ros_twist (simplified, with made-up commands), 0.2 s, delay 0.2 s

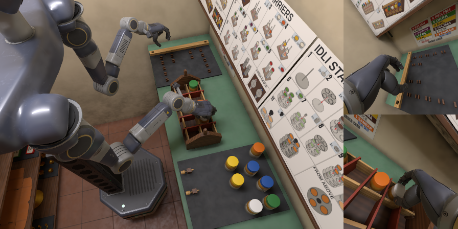R 520 -5 98, 15 1 -99, 99 -1 15, 40, tips 15 20 124, 24 74 126, 6 75 125, -10 42 56, -22 42 51. L 425 457 191, 26 5 -96, -84 -47 -25, 45, tips 15 -17 124, 24 -77 125, 6 -77 125, -10 -41 66, -22 -39 59. Base. Camera 308 -485 944, 6 52 -85, 97 -22 -6

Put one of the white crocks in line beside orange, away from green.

right_twist: {linear: {x: 0.000, y: 0.000, z: 0.000}, angular: {x: 0.00, y: 0.00, z: 0.00}}
right_gripper: {position: 0.041}
right_thumb: {thumb_x: -0.001, thumb_y: -0.041, thumb_z: 0.005}
right_index: {index_x: 0.001, index_y: 0.031, index_z: 0.005}
right_middle: {middle_x: 0.000, middle_y: 0.021, middle_z: 0.005}
right_ring: {ring_x: 0.000, ring_y: 0.000, ring_z: 0.000}
right_little: {little_x: 0.000, little_y: 0.000, little_z: 0.000}
left_twist: {linear: {x: 0.000, y: 0.000, z: 0.000}, angular: {x: 0.00, y: 0.00, z: 0.00}}
left_gripper: {position: 0.045}
left_thumb: {thumb_x: 0.000, thumb_y: 0.000, thumb_z: 0.000}
left_index: {index_x: 0.000, index_y: 0.000, index_z: 0.000}
left_middle: {middle_x: 0.000, middle_y: 0.000, middle_z: 0.000}
left_ring: {ring_x: 0.000, ring_y: 0.000, ring_z: 0.000}
left_little: {little_x: 0.000, little_y: 0.000, little_z: 0.000}
cmd_vel: {linear: {x: 0.000, y: 0.000}, angular: {z: 0.00}}
